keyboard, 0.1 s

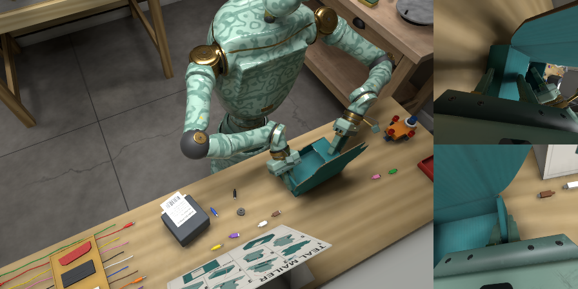R 247 999 461, 34 73 -59, -87 0 -50, 9. L 415 962 582, -37 73 -57, -67 -64 -38, 50. Base. Camera 1027, -2 84 54, 100 2 0

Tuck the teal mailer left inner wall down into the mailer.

R> x3 L> a1 f3 s2 q1 l4 x1
